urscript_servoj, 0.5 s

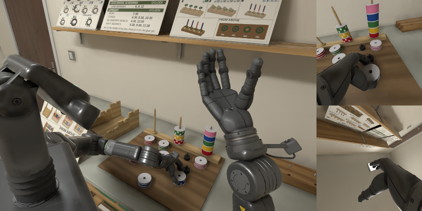R joints 53 13 -12 125 -95 21 -14, 368 -96 620, -7 7 99, 33 94 -5, 96, tips 15 -12 123, 21 106 124, 4 106 125, -13 107 122, -28 104 102. L joints 44 43 -59 119 18 -81 106, 490 144 33, 26 -39 -88, -83 -56 0, 53, tips 16 -12 125, 24 -79 125, 7 -79 125, -10 -41 64, -21 -39 57. Torso joints 302. Base. Camera 39 -307 692, 53 73 -43, 82 -58 2
servoj([0.9229, 0.2330, -0.2145, 2.1806, -1.6552, 0.3744, -0.2375]) # right
rq_move(0) # right
set_thumb([0.015, -0.012, 0.123]) # right
set_index([0.021, 0.106, 0.124]) # right
set_middle([0.004, 0.106, 0.125]) # right
set_ring([-0.013, 0.107, 0.122]) # right
set_little([-0.028, 0.104, 0.102]) # right
servoj([0.7753, 0.7490, -1.0363, 2.0786, 0.3074, -1.4155, 1.8584]) # left
rq_move(116) # left
set_thumb([0.016, -0.012, 0.125]) # left
set_index([0.024, -0.079, 0.125]) # left
set_middle([0.007, -0.079, 0.125]) # left
set_ring([-0.010, -0.041, 0.064]) # left
set_little([-0.021, -0.039, 0.057]) # left
set_torso([0.302])
set_base([0.000, 0.000, 0.0000])

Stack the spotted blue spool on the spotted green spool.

servoj([0.8643, 0.7576, -0.9629, 2.1208, 0.4326, -1.5151, 1.8001]) # left
rq_move(156) # left
set_thumb([0.015, -0.029, 0.122]) # left
set_index([0.023, -0.070, 0.124]) # left
set_middle([0.006, -0.069, 0.123]) # left
set_ring([-0.010, -0.041, 0.060]) # left
set_little([-0.021, -0.040, 0.054]) # left
